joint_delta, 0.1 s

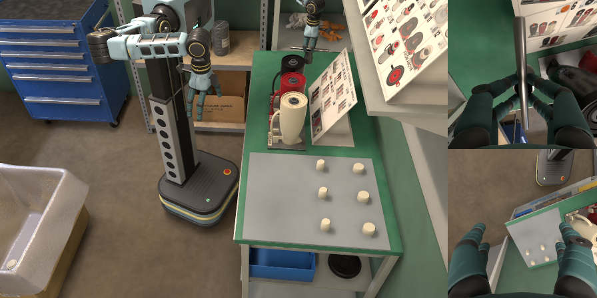R joints 9 105 3 111 -72 96 111, 382 -417 492, 0 0 -100, 0 100 0, 112, tips 19 -66 131, 19 66 131, -19 66 131, -19 -66 131. L joints 75 70 -94 86 -94 71 -66, 468 430 241, 0 0 -100, 13 -99 0, 7, tips 21 12 129, 19 -12 130, -19 -10 129, -19 14 130. Torso joints 910. Base. Camera 922 -1223 1284, -35 59 -72, 88 47 -4

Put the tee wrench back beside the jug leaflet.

R504498497501499501500500 L412455481381515392514493t498482490i500531480m500529481r500467479 B500500500
